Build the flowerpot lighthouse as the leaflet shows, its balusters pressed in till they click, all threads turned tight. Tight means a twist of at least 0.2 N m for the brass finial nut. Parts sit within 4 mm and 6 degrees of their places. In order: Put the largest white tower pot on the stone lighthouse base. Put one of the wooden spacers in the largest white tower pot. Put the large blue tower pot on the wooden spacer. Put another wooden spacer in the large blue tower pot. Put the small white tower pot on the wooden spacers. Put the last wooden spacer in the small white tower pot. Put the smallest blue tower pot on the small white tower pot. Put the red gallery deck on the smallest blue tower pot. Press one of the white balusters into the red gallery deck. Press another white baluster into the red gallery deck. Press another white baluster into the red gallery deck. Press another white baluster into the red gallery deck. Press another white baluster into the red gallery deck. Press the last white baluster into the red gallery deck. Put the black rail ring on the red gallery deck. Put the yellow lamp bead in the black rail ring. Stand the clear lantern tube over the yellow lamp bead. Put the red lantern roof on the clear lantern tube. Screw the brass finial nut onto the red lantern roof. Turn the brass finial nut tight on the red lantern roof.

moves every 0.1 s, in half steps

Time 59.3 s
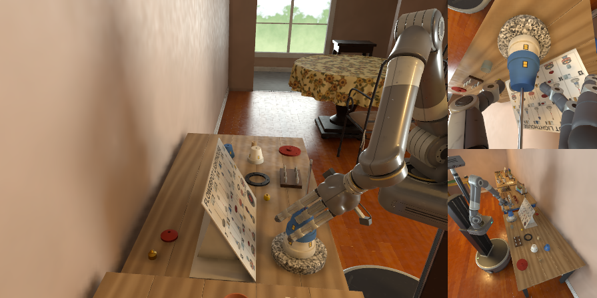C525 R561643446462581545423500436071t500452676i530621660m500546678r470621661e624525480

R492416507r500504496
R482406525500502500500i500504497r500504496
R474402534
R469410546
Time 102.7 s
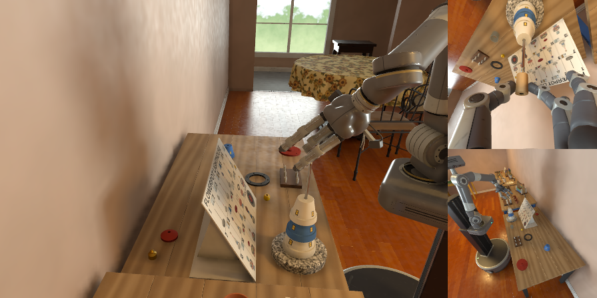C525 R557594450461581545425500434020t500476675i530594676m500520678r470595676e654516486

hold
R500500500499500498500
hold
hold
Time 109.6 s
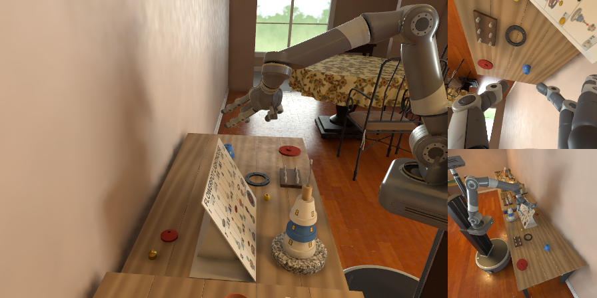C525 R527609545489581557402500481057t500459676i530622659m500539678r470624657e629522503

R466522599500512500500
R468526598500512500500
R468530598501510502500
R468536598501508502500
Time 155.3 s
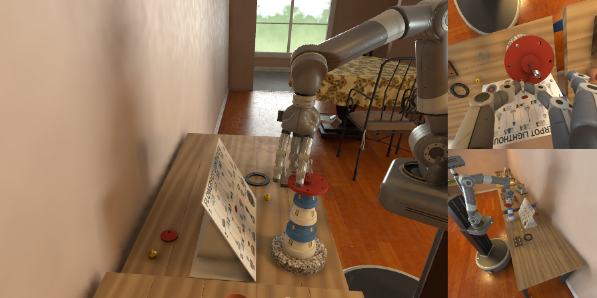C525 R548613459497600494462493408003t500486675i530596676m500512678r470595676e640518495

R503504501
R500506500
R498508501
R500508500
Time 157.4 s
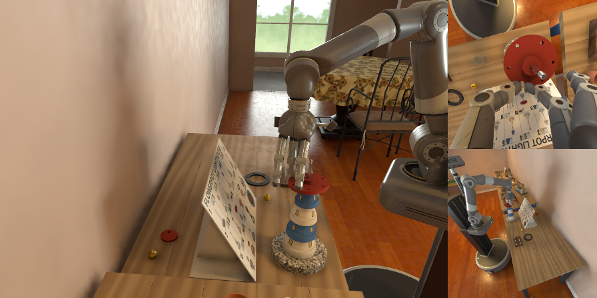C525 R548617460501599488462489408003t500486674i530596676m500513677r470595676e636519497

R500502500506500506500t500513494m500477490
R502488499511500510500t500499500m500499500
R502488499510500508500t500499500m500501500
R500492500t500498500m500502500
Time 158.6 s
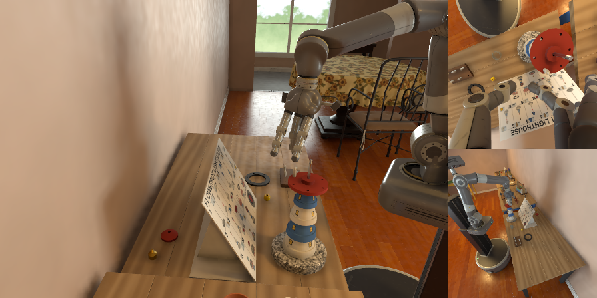C525 R552606479495600493450492414023t500476675i530622659m500522678r470622659e652516493

R524526600502522499500r500503498
R524532595500522500500i500501499
R525540592500522500500
R525548590502520499500
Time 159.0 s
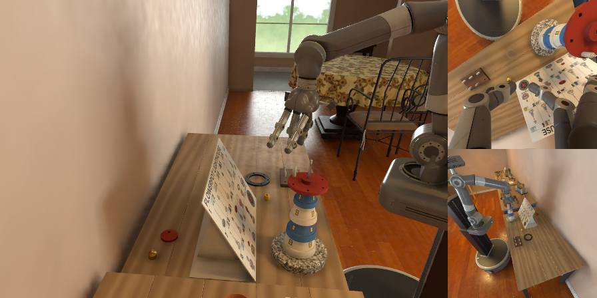C525 R557613500494600494436492423023t500476675i530624658m500522678r470624658e655515493

R528554586502518499500r500501499
R527558581500516500500
R528560579500514500500
R529564576502512499500
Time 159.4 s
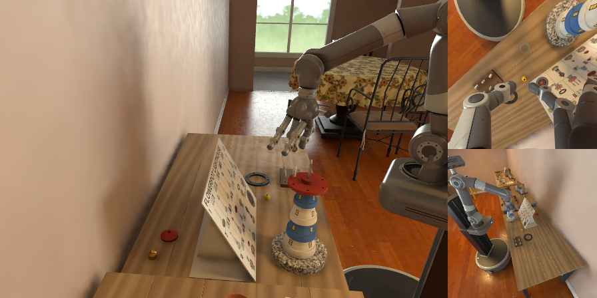C525 R563626519494600494427492432023t500476675i530623658m500522678r470623658e653516497

R528570574502512499500r500502498
R527572573503510501500
R525572569501508502500
R523574566500506500500
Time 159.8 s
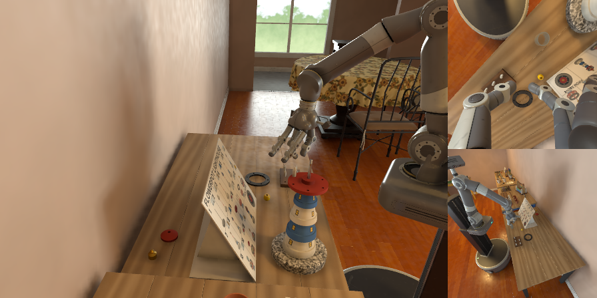C525 R569642535494600495422492438023t500476675i530623658m500522678r470623659e647517504

R523576566502506499500
R522576561503504501500
R519570552501504502500
R515562545
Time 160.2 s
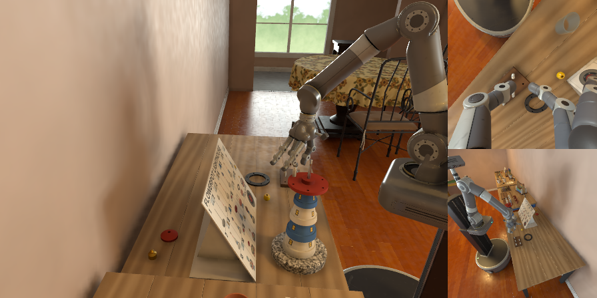C525 R574658548494600495420492441023t500476675i530623659m500522678r470623659e639521515

R510554533503502501500
R508544521503502501500
R503534510
R502524503
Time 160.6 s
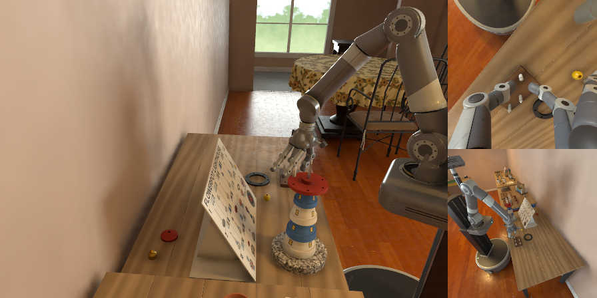C525 R575669554494600496419492442023t500476676i530623659m500522678r470623659e634525522

R500512500
R499504498500500500500
hold
hold
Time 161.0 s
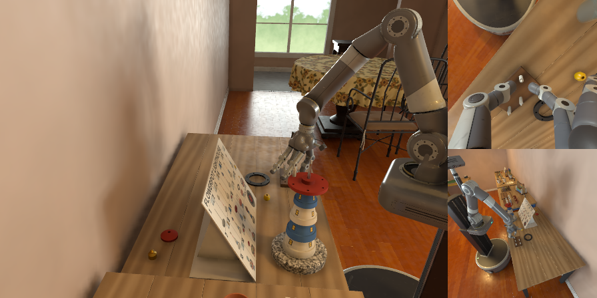C525 R575670553494600496419492442023t500476676i530623659m500522678r470623659e633525523

hold
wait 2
R503512501
R503526501
R501530502
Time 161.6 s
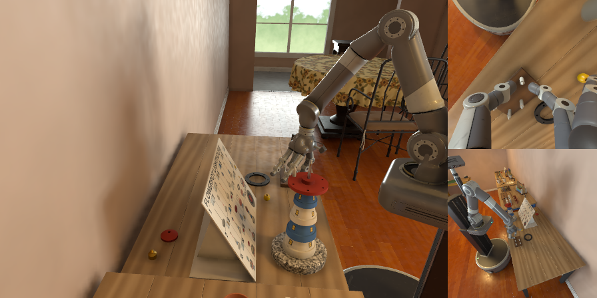C525 R576674554494600496419492442023t500476676i530623659m500522678r470623659e632526525

R500528500
R500522500
R500516500
hold
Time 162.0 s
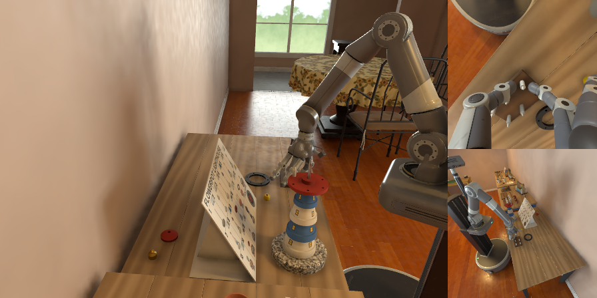C525 R576678554494600496419492442023t500476676i530623659m500522678r470623659e629529527

hold
hold
Rt500504500m500496500r500502498
hold
Rt500504500
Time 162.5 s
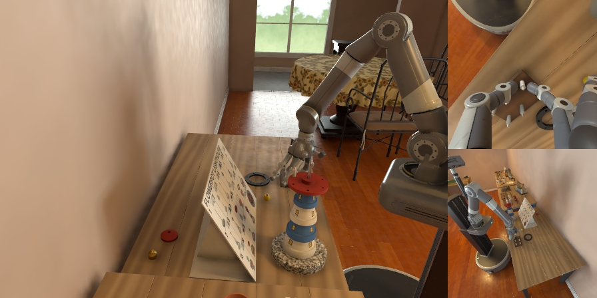C525 R576678554494600496419492442017t500479675i530623659m500519678r470622659e629529527

Rt500504500m500496500
Rt500504500
Rt500504500m500496500
Rt500504500m500496500
Rt500504500m500496500
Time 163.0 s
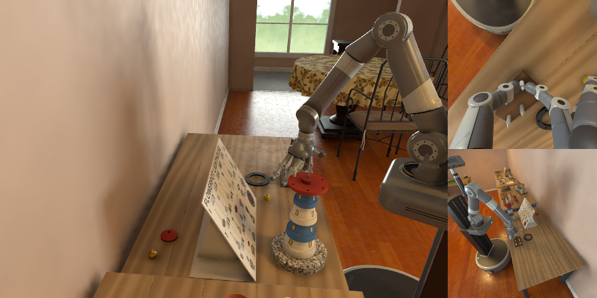C525 R576678554494600496419492442009t500483676i530623659m500515678r470622659e629529527

Rt500499500m500500501
Rt500504498i500500499m500493497r500501499
Rt500509496i500496503m500485493r500497502
Rt500512495i500493506m500480491r500493505
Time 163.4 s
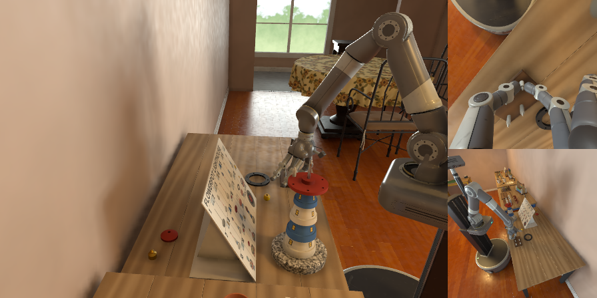C525 R576678554494600496419492442006t500484675i530618663m500513677r470618663e629529527

Rt500512495i500493506m500482492r500492506
Ri500494504r500495504
Rt500512495i500495504r500498501
Ri500495503
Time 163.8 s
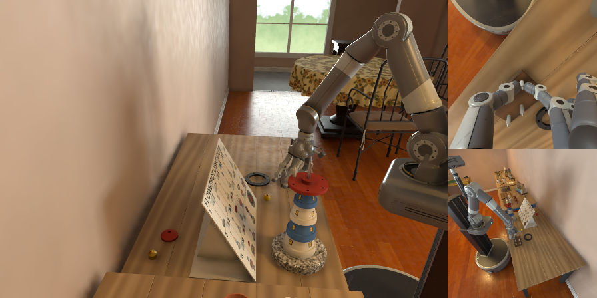C525 R576678554494600496419492442005t500485675i530611668m500513677r470609670e629529527

Ri500494504m500482492r500499500
R500494500r500495503
R500480500i500495503r500493504
R500466493500498500500
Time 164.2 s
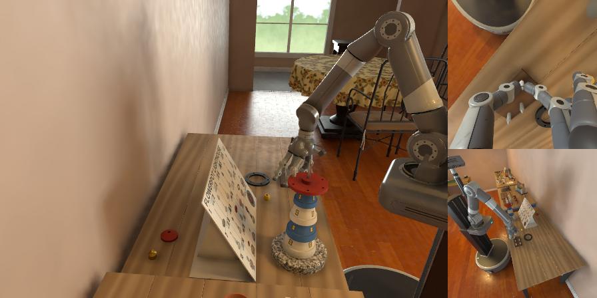C525 R576675554494600496419492442005t500485675i530604673m500513677r470604672e630528526

R497454483i500499500r500495502
R494440471499496498500i500499500r500496502
R491428461497492499500i500498501r500496502
R489420453497490499500i500496502r500495502
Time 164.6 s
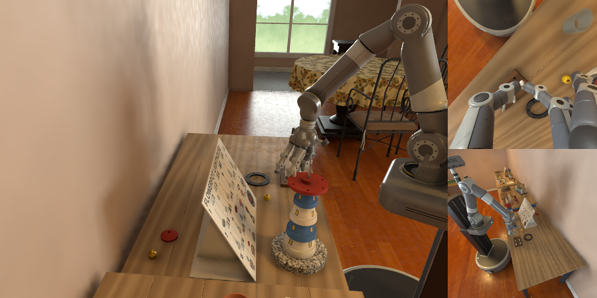C525 R574661546494600495422492438005t500485675i530602673m500513677r470599675e637522518

R489416451496492498500
R488414449498490497500
R489412446498490497500i500497501r500499500
R488412444496490498500
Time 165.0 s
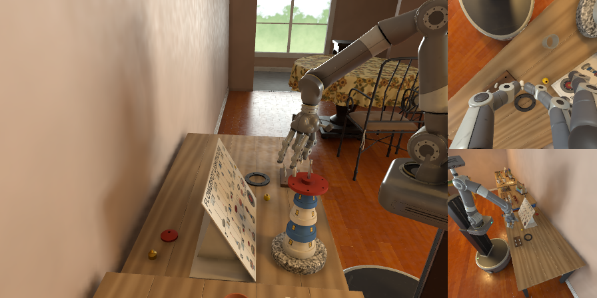C525 R572642535496600493426493433005t500485675i530598675m500513677r470595676e647517505

R486414445496490498500
R489416446495490496500i500497501
R488414444495490496500
R486416441498488497500
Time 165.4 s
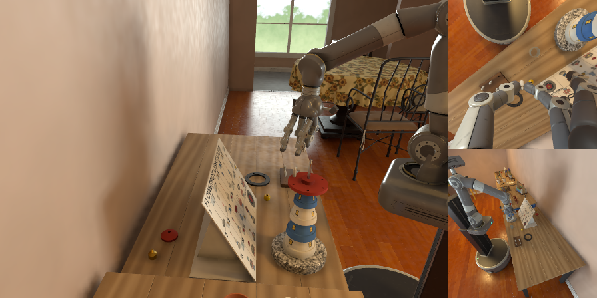C525 R570623522498600491432492427005t500485675i530595676m500513677r470595676e655515497

R487420438498488497500
R490426432496486498500
R490434424495482496500
R491444415498478497500
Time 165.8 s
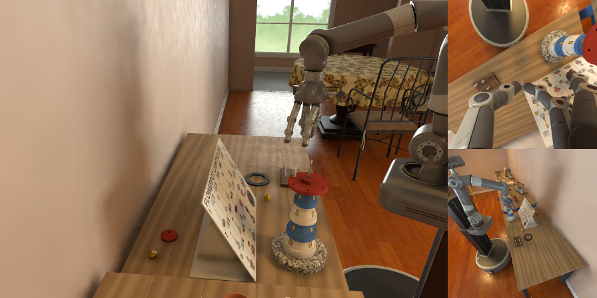C525 R568607507502599490441493419005t500485675i530595676m500513677r470595676e660515492

R493458409499478498500
R494470404497478499500
R495476401497476499500
R496480400500474500500
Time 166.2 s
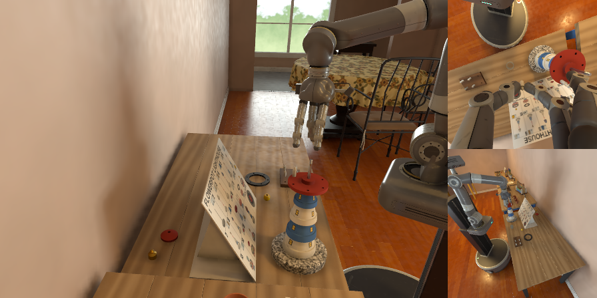C525 R567601485504599490457493410005t500485675i530595676m500513677r470595676e661515489

R498484399501474502500
R497494402500472504500
R499506408499470505500
R502518422499472505500
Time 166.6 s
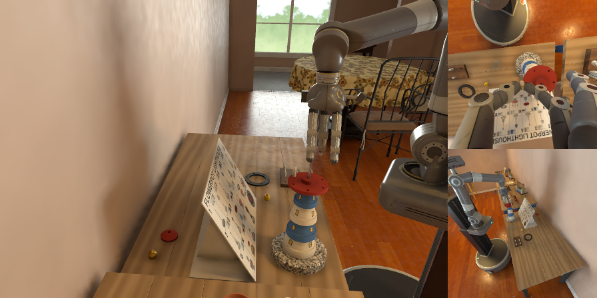C525 R567600464503600492478493403005t500485675i530595676m500513677r470595676e661515488

R505528441500474507500
R504536460500478507500
R503538473499482505500
R501536483499490503500
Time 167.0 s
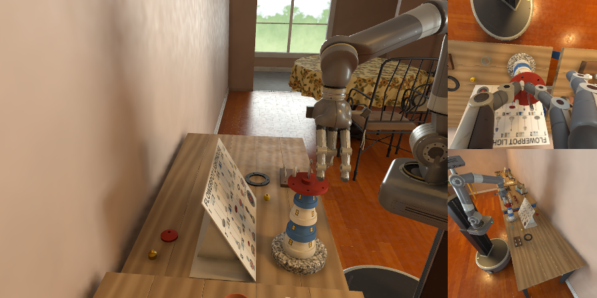C525 R567608455500600492493492401005t500485675i530595676m500513677r470595676e659515488

R500528493499496503500
R502518499
hold
R501502502500500500500
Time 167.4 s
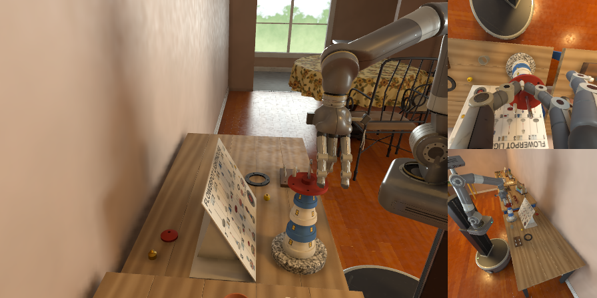C525 R568612455499600492494492400005t500485675i530595676m500513677r470595676e659515488

hold
R500500500
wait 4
R500502500502500499500t500519491i500502499m500472485r500502499
R497504499503500498500t500526487m500462478
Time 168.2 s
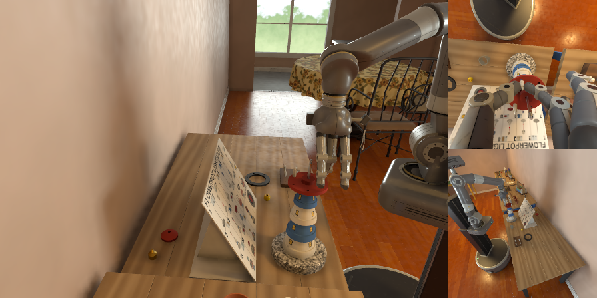C525 R568612455500600493494493400005t500485675i530595676m500513677r470595676e658515489

R497506499i500501500m500461477r500501500
R498506501503500501500m500461476r500500501
R500506500i500499501r500499501
R500508500500500500500
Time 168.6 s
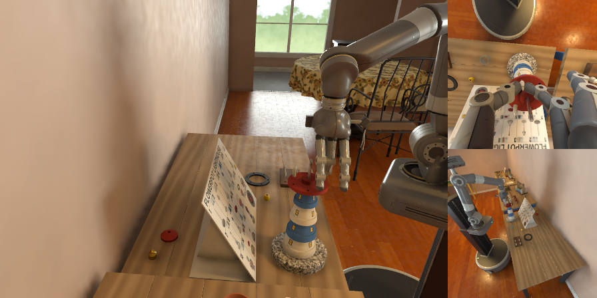C525 R567613455500600495494495400004t500486675i530596676m500513677r470596676e657515489

R500508500
R500508500
R500506500
R500504500
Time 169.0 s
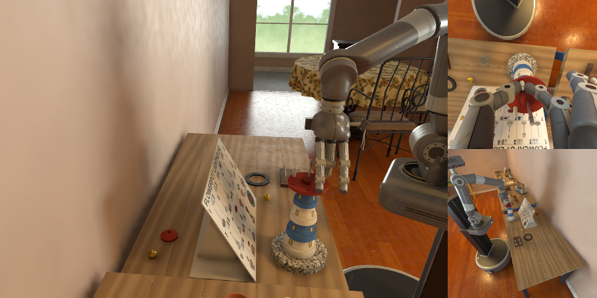C525 R567615455500600495494495400004t500486675i530595676m500513677r470595676e656515489

hold
hold
hold
R501508502499500503500
R503516501497500506500
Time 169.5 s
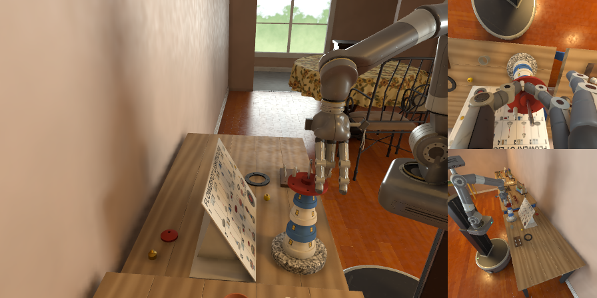C525 R567616455499600494494494400004t500486675i530595676m500513677r470595676e656515489

R503520501496500509500
R503520501498500508500
R500516500500500507500
hold
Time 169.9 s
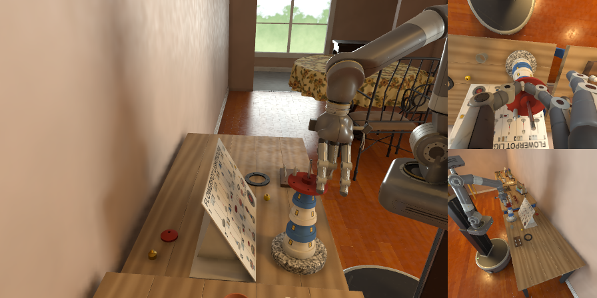C525 R568617455493599492495492400003t500486674i530595676m500513676r470595676e661515487

hold
hold
hold
hold
hold
